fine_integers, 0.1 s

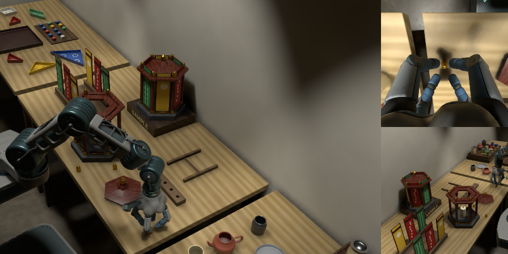R 316 -527 52, 0 0 -100, 80 61 0, 34, tips 0 -26 158, 26 0 157, 0 26 157, -26 0 157. Base. Camera -358 -1305 1269, 58 55 -60, 72 -69 8
31642,-52723,5218,13948,28128,8,3366,0,-2628,15758,2644,0,15739,0,2638,15746,-2613,0,15740,0,0,0

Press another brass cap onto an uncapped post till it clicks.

31641,-52735,4505,13950,28126,1,3371,0,-2634,15756,2654,0,15735,0,2650,15742,-2594,0,15716,3,2,2
